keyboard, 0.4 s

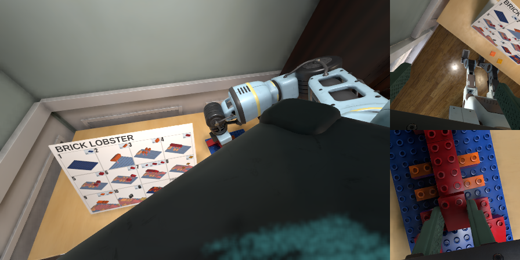R 143 562 328, 36 93 -2, 30 -14 -94, 30. L -434 -21 -35, 0 100 0, 82 0 58, 110. Base. Head -35 54. Camera 611, 0 81 59, 100 0 0

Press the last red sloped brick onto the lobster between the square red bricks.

R> d3 f16 s2 i5 j8 x30
